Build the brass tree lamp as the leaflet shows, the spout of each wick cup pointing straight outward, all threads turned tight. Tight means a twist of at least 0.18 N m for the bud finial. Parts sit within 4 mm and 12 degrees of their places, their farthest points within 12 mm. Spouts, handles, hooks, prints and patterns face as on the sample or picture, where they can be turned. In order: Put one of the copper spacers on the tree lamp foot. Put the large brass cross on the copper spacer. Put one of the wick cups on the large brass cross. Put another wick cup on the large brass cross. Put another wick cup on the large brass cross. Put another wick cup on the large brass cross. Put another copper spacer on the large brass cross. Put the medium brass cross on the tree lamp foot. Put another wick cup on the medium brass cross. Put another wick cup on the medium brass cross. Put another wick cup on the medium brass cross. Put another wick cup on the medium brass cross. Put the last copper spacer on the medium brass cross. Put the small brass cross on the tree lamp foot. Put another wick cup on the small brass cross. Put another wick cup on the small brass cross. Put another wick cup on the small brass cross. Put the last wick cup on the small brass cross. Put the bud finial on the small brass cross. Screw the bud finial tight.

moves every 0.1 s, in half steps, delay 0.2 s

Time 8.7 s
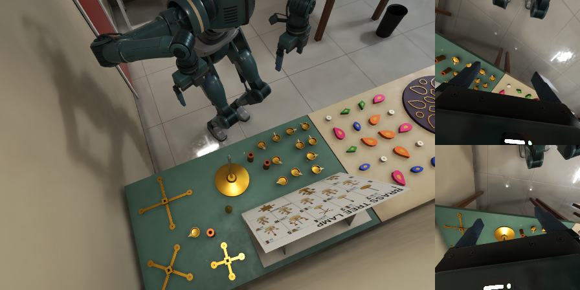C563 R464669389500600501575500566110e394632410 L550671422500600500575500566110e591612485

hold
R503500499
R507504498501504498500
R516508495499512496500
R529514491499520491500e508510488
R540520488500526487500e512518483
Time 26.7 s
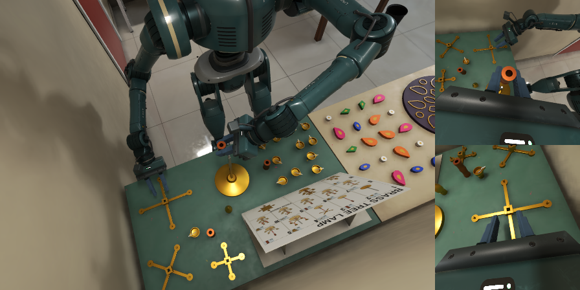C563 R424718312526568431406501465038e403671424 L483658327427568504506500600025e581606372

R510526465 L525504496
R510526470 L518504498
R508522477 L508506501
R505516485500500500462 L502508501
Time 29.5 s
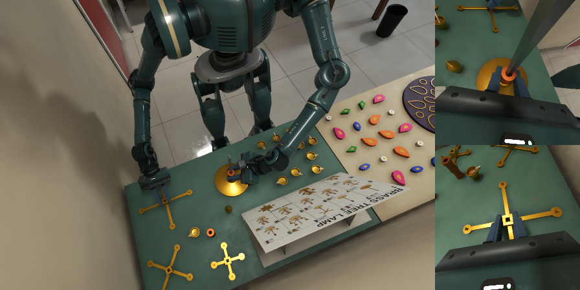C563 R426725304525568431406501466022e407676416 L488715326427568504506501600025e572645376

hold
R504476499500496500500 L500500500500500500513
R512452502500492500500
R529430501500480500500
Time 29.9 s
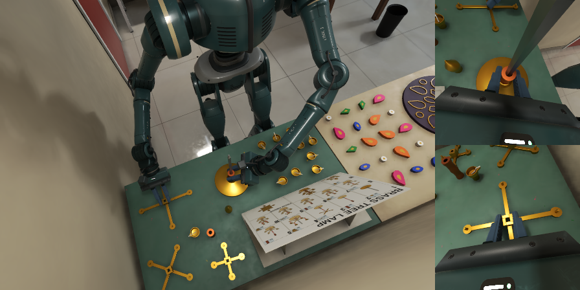C563 R426724304526568432406501465022e406676416 L488716327427568504506500600030e572645376

R544424507500468500500 L504498499
R552424507500460500500 L517482499e520480496
R554426508500458500500 L535462501500500500512
R554428508500458500500 L561454514499502497500
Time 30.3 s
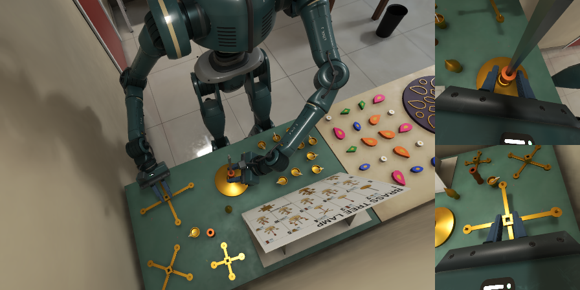C563 R434709305539569438415501447022e397669412 L489714326427568504506500600038e573644376

R552430507498460499500 L581456534499504496500
R552428507498460499500 L594468553500504494500
R552428509500460500500 L596482566501506492500
R551428511500460500500 L596492571499508489500
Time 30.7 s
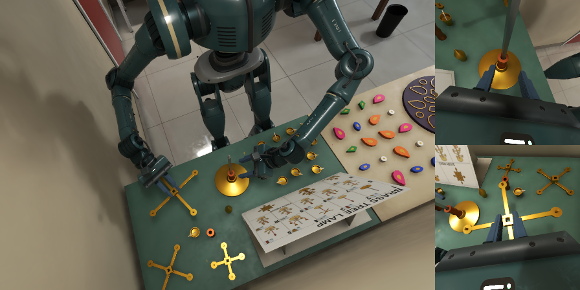C563 R445695307555568452434500425022e390662403 L504706332429570505508501600050e591635379

R549430510500460500500 L596496571499508489500e579458546
R550430508500460500500 L596500573499506489500e574460550
R550430508501460498500 L596504573499506489500e569468557
R549430510499460497500 L596510571499508489500e564474562
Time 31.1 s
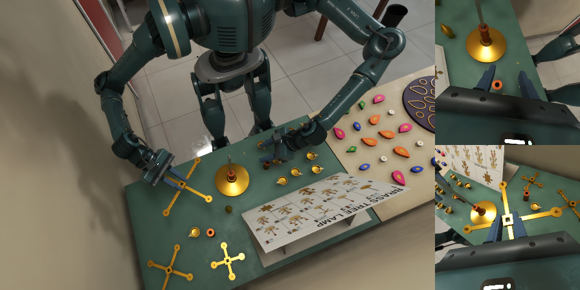C563 R456680309566569470459501409022e386655391 L524705347435575507512501599050e608626389

R549430510498460499500 L596512571499508489500e557478564
R547432512500460500500 L596516571499508489500e553482569
R545436515500460500500e519478432 L594520570499506489500e546484569
R545444524500462500500e526492441 L586524565499506491500e539488566
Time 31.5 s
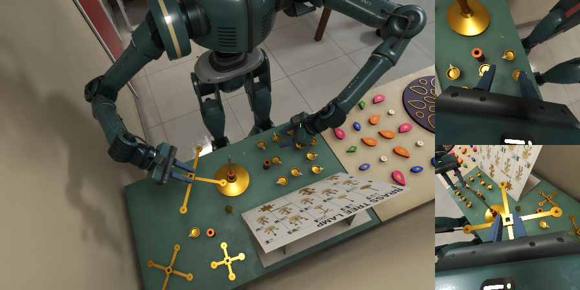C563 R466666311572568491487501401022e386648376 L545707361441580509517501598050e620621402

R548456533500462500500e531500447 L574524557499506491500
R547472543501462498500 L547526541
R546488551501462498500 L523528527501502496500
R538500551501468498500 L504524514
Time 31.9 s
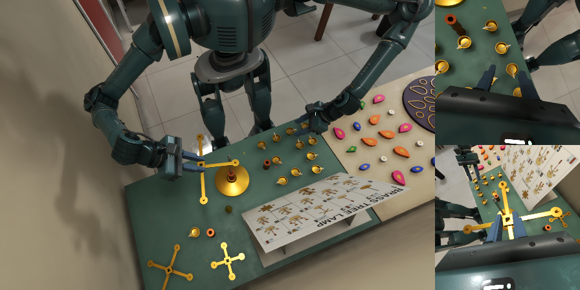C563 R476657318572569511515501401022e392647365 L560712373446583510521501598050e627620414

R530506542498476499500 L497516503
R521510530500484500500 L496510501
R514512520500490500500 L496508501
R508510509
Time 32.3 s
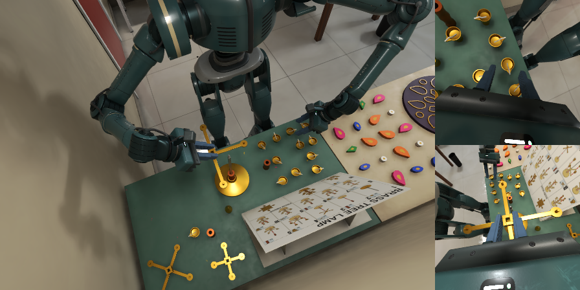C563 R483658327569568525533501406022e396650362 L560716374447584511521501598050e627622414

R503508503
hold
R500502500
hold
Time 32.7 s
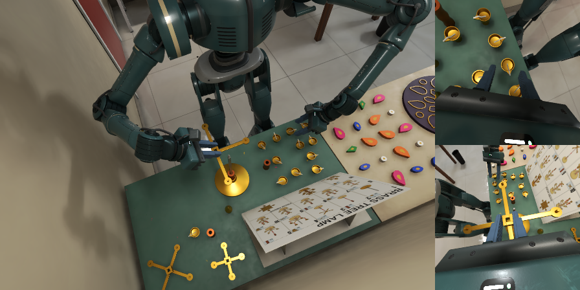C563 R484660328568568526535500406022e396651362 L559716374447584511521501598050e626622413

R500500500
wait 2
R526500498 L490514503
R550500496501500498500 L481530506
R553502495 L477538507
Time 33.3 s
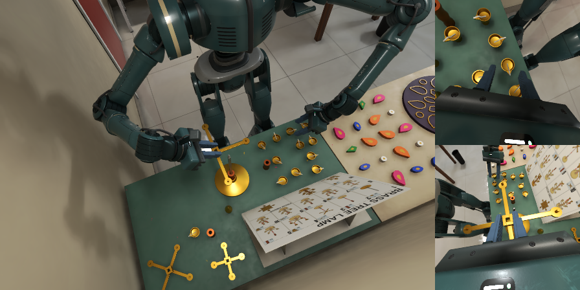C563 R484660328568568526535500406022e398651362 L559716374447584511521501598050e626623413

R537502498 L477536505
R517504499 L480528504
R504506499 L487520502500500500460
R498512499 L494510500500500500460
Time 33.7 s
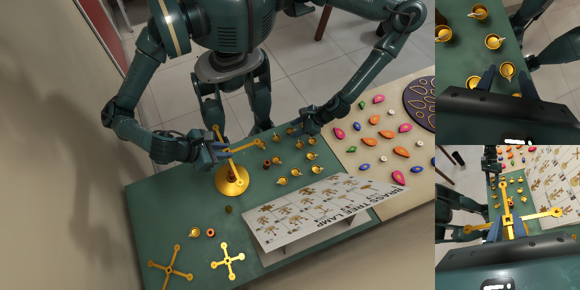C563 R493661327569568526535501406022e404654358 L555724376446584511521501598050e624628409

R498516499 L497502501500500500460
R498518499 L500500500500500500463
R500520500
R500520500
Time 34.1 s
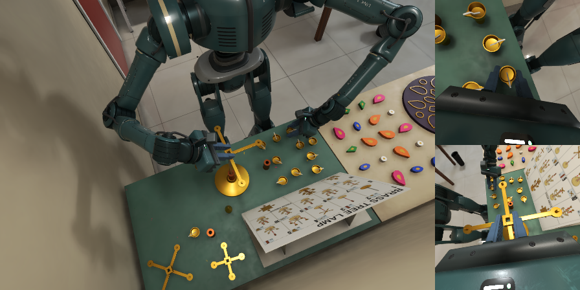C563 R493664327569568526535500406022e403655359 L553726376446584511521500598031e623628409

R499522502
R499534502
R500550500
R500568500
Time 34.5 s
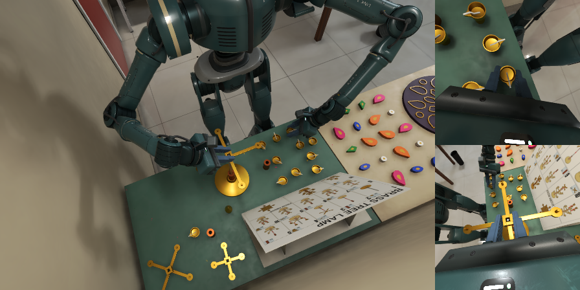C563 R493669327569568526535500406022e403656361 L553726376446584511521500598030e623629409

R498580499
R498588499
R500586500
R500580500e514528520
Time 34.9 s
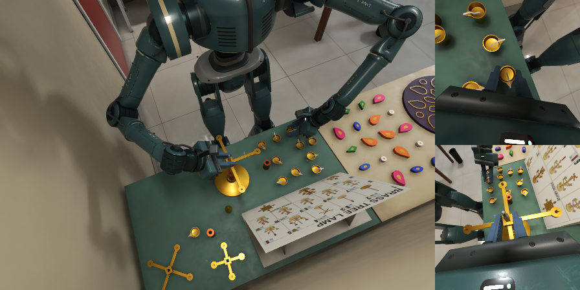C563 R493684327569568526535501406022e403661365 L553726376446584511521500598030e623629409

R500572500
R500556500
R498538499
R500522500
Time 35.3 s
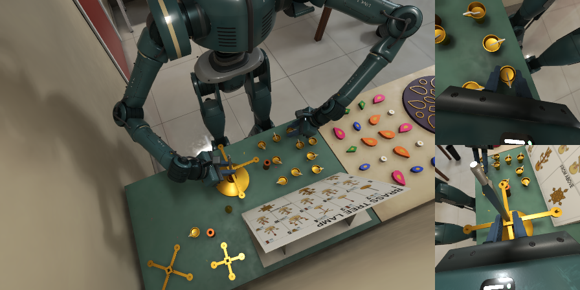C563 R493700327569568526535501406022e406666369 L553726376446584511521500598030e623629409

R500514500
hold
hold
hold
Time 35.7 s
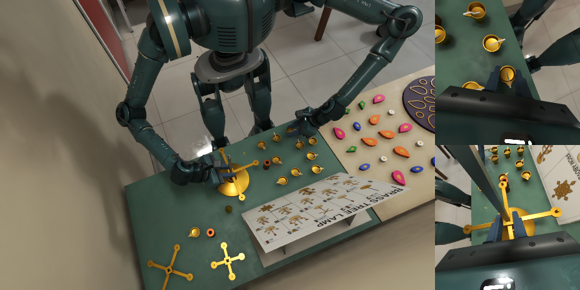C563 R493705327569568526535500406022e406667369 L553726376446584511521500598030e623629409

R500500500500500500513 L494478494
L485456482500498500500
L466444457500494500500e489466469
R496498499 L446444435500492500500e475470449
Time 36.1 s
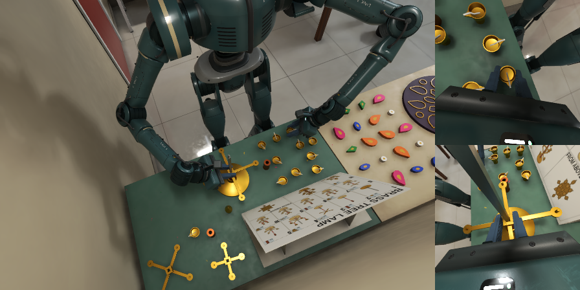C563 R493705327569568526535500406031e406667369 L553723375446584511521501598030e623626408

R487484496 L436448421500490500500e462474437
R472468488500500500515 L433450418500490500500
R453460469499504502500 L431452417500490500500
R437460449498510506500 L431450417500490500500
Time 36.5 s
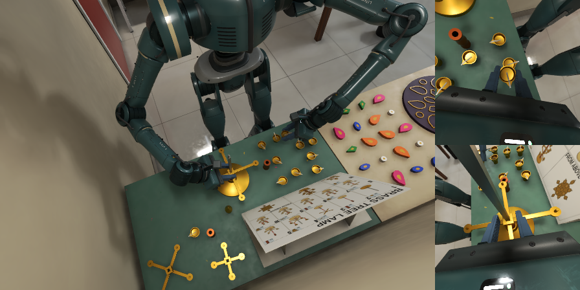C563 R492703326569568526535500406039e404665369 L542712362446584508515500599030e616621396

R431478430497518509500 L433452418499490502500
R431496417498524512500 L438454422497490501500
R431510411498526512500 L448464436498492499500
R431516411498526512500 L460476450500494500500
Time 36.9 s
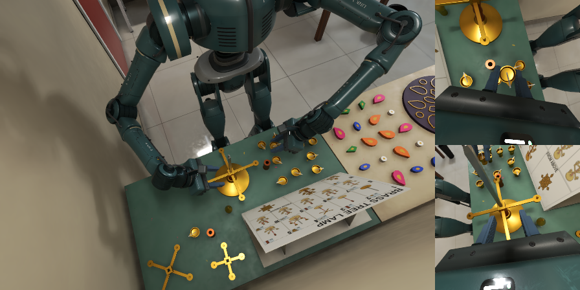C563 R479697315568571519526500403050e400659367 L527702345445584505508500600030e605618385

R432526414498526512500 L471488467500496500500
R434532414497526514500 L481496481
R433536416499526515500 L489502490
R437538419500526513500 L495506496499498502500
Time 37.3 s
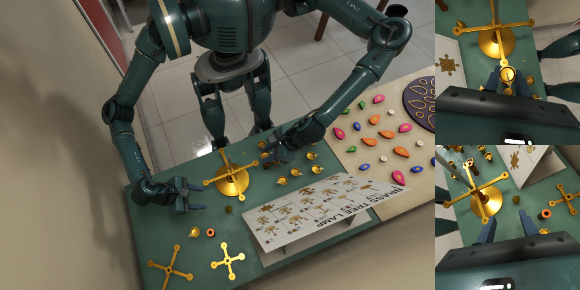C563 R465701297564577506508501400050e401656362 L519698336446584502504500600030e599617380

R449542432501522511500 L498508499
R464542445499518510500 L500506500500500500500
R482536464499512508500
R496530482
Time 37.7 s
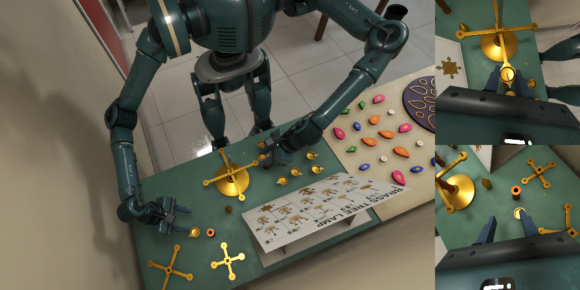C563 R453709281557582496491502400050e407656356 L518699335445583501503501600030e598619380

R504522493
R505514497
R504508499
R502506501
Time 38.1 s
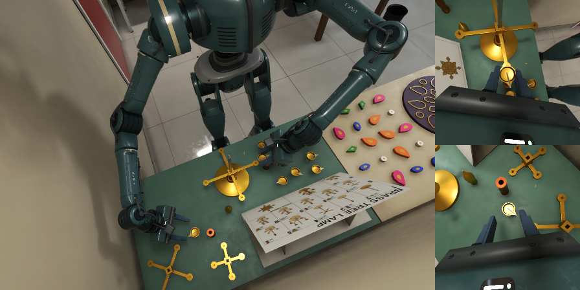C563 R452714277555583494487501401050e410656354 L518699335445584502504500600030e598619380

hold
hold
R500500500
hold
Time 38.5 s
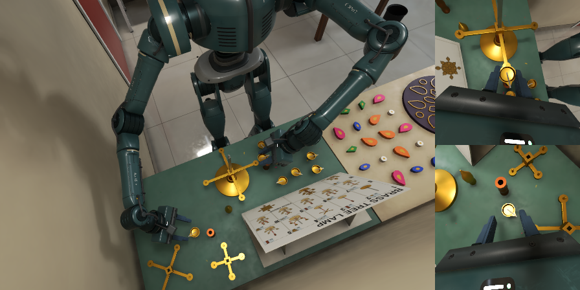C563 R452716277555583494487501401050e411657354 L518699335445584502504500600030e598619380

R503502499500502500500 L498500499
R510516497 L485502499e486492491
R518532496500502500500e526516498 L472504501e479494487
R523538495 L470506500
R522536497500502500500 L481510500
R518526498 L492512499500498500500
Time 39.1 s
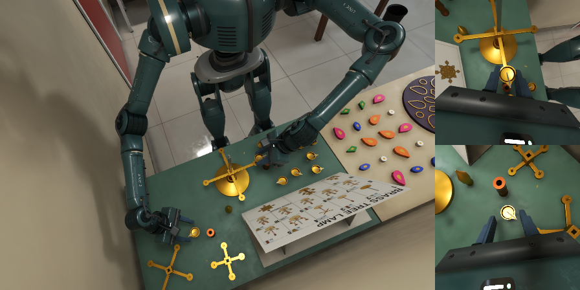C563 R455721277555583493485501401050e415659353 L514700335445584502504500600030e595618378

R513520498500500500460 L497516501
R507510498500500500460 L500518500
R503504499500500500460 L500516500
R500502500499500502462 L500512500
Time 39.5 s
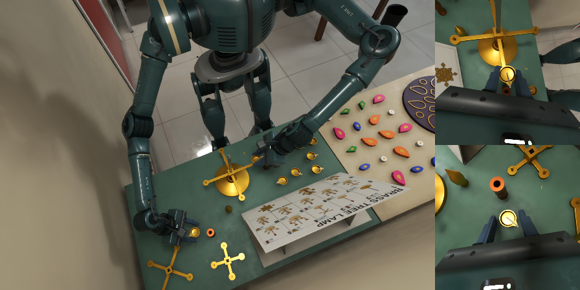C563 R458725276555583493485501401038e418660352 L513703335445584501503500600030e593620377

L500510500
R500500500500500500500
hold
L500500500
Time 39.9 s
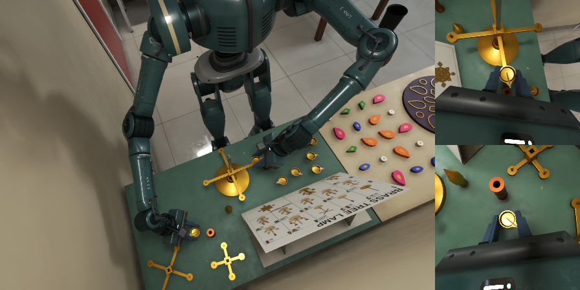C563 R458725276554584492485501401032e418660352 L513705335445584501503500600030e593622377

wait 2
Le506520506
Le514540515
Le514552520
Le512554521
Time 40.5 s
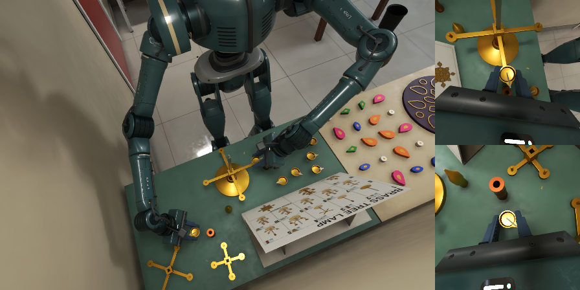C563 R458725276555583493485501401032e418660352 L513705335445584501503500600030e594625379

Le507556522
Le505556523
Le500548519
hold
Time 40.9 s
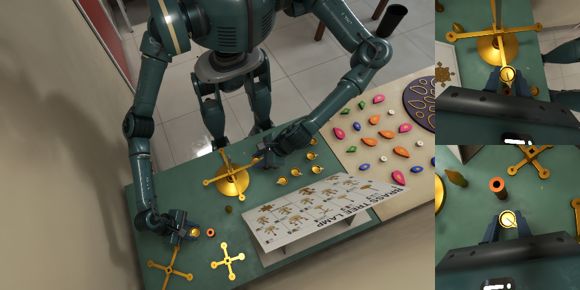C563 R458725276555583493485501401032e418660352 L513705335445584501503500600030e596637383

hold
hold
R500480506 L500500500500500500514
R501460517500502500500
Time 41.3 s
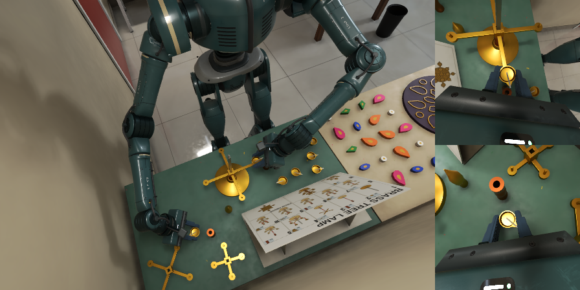C563 R458725276555583493485501401032e418660352 L513705335445584501503500600030e596640384

R503446541500508500500
R508444568500510500500 L502496501
R511444586500512500500 L510480501
R513446591501512498500e422480567 L522462503500498500506
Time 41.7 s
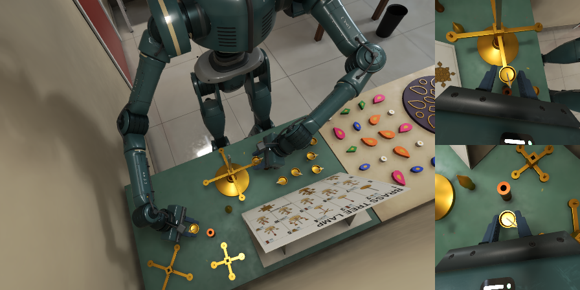C563 R459717282554584490481501402032e406659360 L513705335445584501503500600044e596640384

R513448593501512498500e430472563 L539464511501488498500
R513448591501512498500 L550476519499478496500
R513450587500510500500 L556496527500470494500
R513456580500510500500 L559508533502464494500
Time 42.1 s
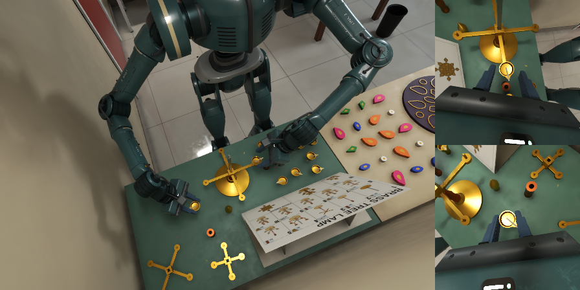C563 R461706301553584486473501404032e391653374 L519699336446584499497500600050e604635388

R510468563501508498500 L558516534502462494500
R508480545501506498500 L558516534502462494500
R507492530 L558516534503462492500
R504498518500502500500 L559518537504460493500
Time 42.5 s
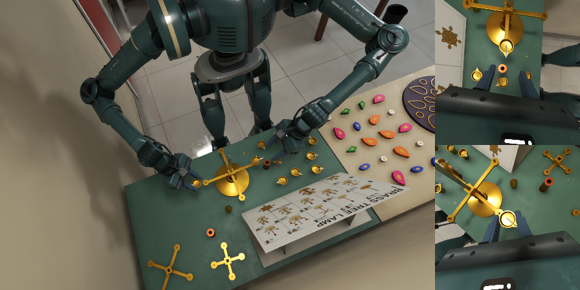C563 R463698316552584482466501406032e383644380 L531700343452586486473501596050e615633398

R503504510 L559516537504460495500
R501506503 L561518538504462495500
R502506501 L561516538504462493500
L559516537506462494500
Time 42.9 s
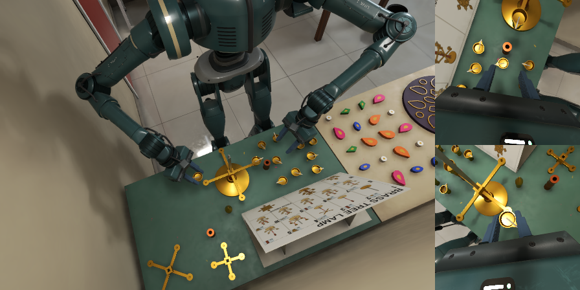C563 R464698319551584481465501406032e382644381 L543703350461589475447500585050e622633410

R501502498 L559516537506462496500
L559518537506462496500
L554518533506466496500
L546520526503470497500
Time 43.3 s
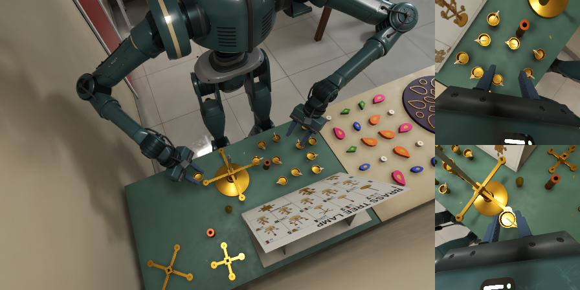C563 R464699319552584481465501406032e383644381 L556707358472591470426500567050e627633422

L528526516503480499500
L515530505503488499500
L504524499e496506492
R500500500 L499516496
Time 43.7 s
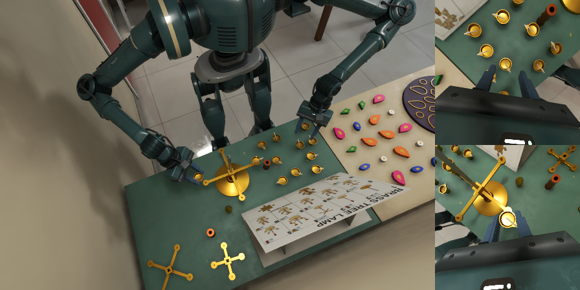C563 R464699319552584481465501406032e383644381 L564712363480592468415499552050e628635427

L499510497
L498508499
hold
hold
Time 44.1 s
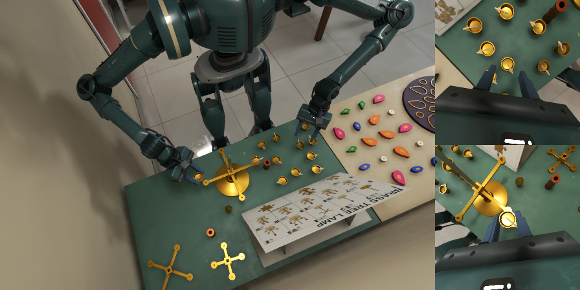C563 R464699319552584481465501406032e383644381 L564715362480593468414500551050e628636426

hold
R515502494 L497512495
R529504491 L495524490500502500500
R529506489 L492532487
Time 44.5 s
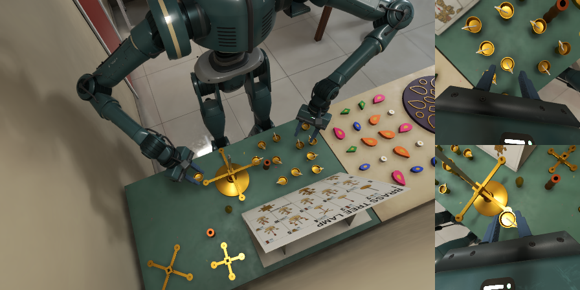C563 R465699319552584481465501406032e383645381 L564716362480593468414500551050e627636425

R522508493502502501500 L494532487
R510512497 L493530489
R503516499 L495526490
R497518501 L494520492
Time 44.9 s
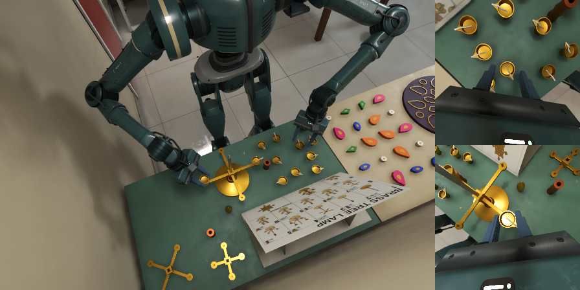C563 R470700317551584482464501407032e387651378 L562723359480593468415500552050e625640422

R499516502 L498514493500500500460
R500514500 L499508497500502500460
R500510500 L500504500500500500460
R500506500 L500500500500500500464
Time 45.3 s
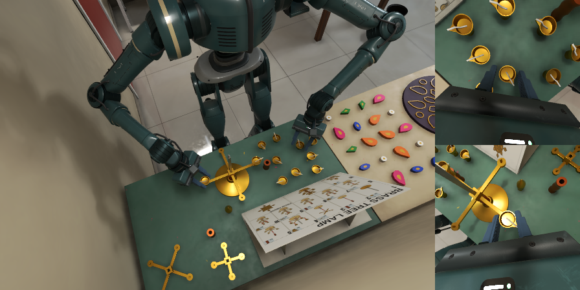C563 R470704317551584482464501407032e388652379 L561726358480593468415500552036e624642421

L500500500
hold
hold
R500500500500500500512 L489480501
L475460498500498500500
